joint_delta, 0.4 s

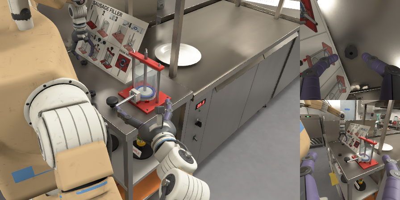R joints -4 48 -6 140 -45 14 146, 260 -89 278, 18 98 -7, 98 -18 -3, 126, tips 0 -74 146, 0 74 147. L joints 96 74 -123 66 -64 12 87, 303 636 57, 2 1 -100, -100 -5 -2, 46, tips 0 31 146, 0 -31 147. Torso joints 630. Base. Camera -31 -616 778, 40 68 -62, 88 -48 4

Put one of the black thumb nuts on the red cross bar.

Ri500500500 L467481497450521527509499t500501500i500500500 B500500500
